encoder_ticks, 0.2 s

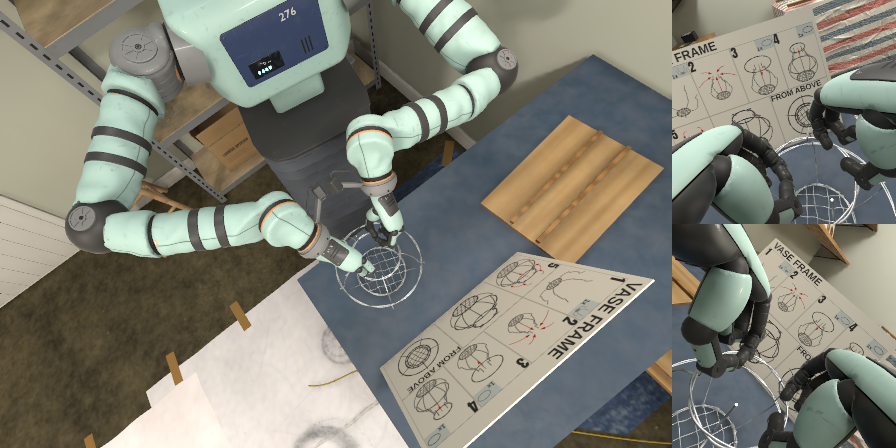R joints 76 52 -80 110 63 -55 83, 479 -41 1006, -1 18 -98, 90 43 7, 7, tips 15 26 91, 15 53 92, 5 36 62. L joints 58 32 -57 114 68 -109 148, 452 7 1013, 4 -47 -88, -91 -38 16, 0, tips 14 -34 90, 17 -44 91, 5 -37 57. Torso joints 324. Base. Camera 663 -32 1652, -40 -3 -92, 40 89 -20
2913,2638,1136,3304,2769,1419,2987,7,15,26,91,15,53,92,5,36,62,2712,2413,1400,3343,2822,803,3728,0,14,-34,90,17,-44,91,5,-37,57,324,0,0,2048

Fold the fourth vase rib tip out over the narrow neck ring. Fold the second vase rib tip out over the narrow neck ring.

2912,2633,1136,3305,2766,1415,2994,5,15,26,91,15,53,92,5,37,62,2713,2411,1400,3344,2824,800,3730,0,15,-36,89,17,-42,90,5,-37,57,323,0,0,2048
